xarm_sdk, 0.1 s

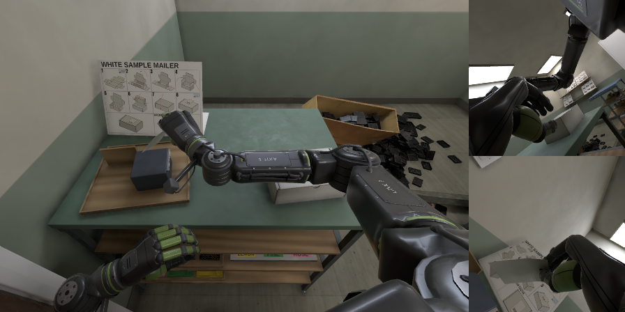R 597 -10 1070, 82 18 -54, 47 34 82, 0, tips 16 43 123, 21 54 125, 4 54 125, -12 49 120, -27 52 109. L 290 2 961, 7 -90 -43, -3 43 -90, 15, tips 15 -32 124, 21 -62 125, 4 -62 125, -13 -63 122, -27 -65 109. Base. Head -20 45. Camera 99 -28 1430, 66 -24 -71, -34 -94 0
right.set_servo_cartesian([596.7, -10.1, 1070.5, 123.7, 11.2, 110.0])
right.set_gripper_position(0)
right.move_thumb(15.6, 43.4, 123.1)
right.move_index(21.2, 54.0, 125.1)
right.move_middle(4.2, 54.3, 124.9)
right.move_ring(-11.9, 48.8, 120.3)
right.move_little(-27.4, 52.0, 109.4)
left.set_servo_cartesian([290.3, 1.8, 960.7, -115.4, -0.2, -175.7])
left.set_gripper_position(132)
left.move_thumb(15.2, -31.9, 124.2)
left.move_index(20.9, -61.9, 125.1)
left.move_middle(4.0, -61.7, 124.9)
left.move_ring(-12.6, -63.1, 121.8)
left.move_little(-27.3, -65.3, 109.5)
base.move(0.0, 0.0, 0.0)
head.move(-19.9, 45.0)

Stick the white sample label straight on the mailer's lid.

right.set_servo_cartesian([588.8, 0.9, 1073.9, 125.4, 18.6, 100.9])
right.move_thumb(16.1, 54.7, 118.6)
right.move_index(19.9, 46.9, 121.8)
right.move_middle(4.4, 50.3, 123.0)
right.move_ring(-11.9, 48.9, 120.3)
right.move_little(-27.5, 52.1, 109.4)
left.set_servo_cartesian([290.3, 2.0, 960.7, -115.4, -0.2, -175.7])
left.set_gripper_position(133)
left.move_thumb(15.4, -31.6, 124.3)
left.move_index(20.9, -62.1, 125.1)
left.move_middle(4.0, -61.9, 125.0)
left.move_ring(-12.6, -63.0, 121.8)
left.move_little(-27.4, -65.1, 109.4)
base.move(0.0, -0.1, 0.0)
head.move(-19.8, 45.0)
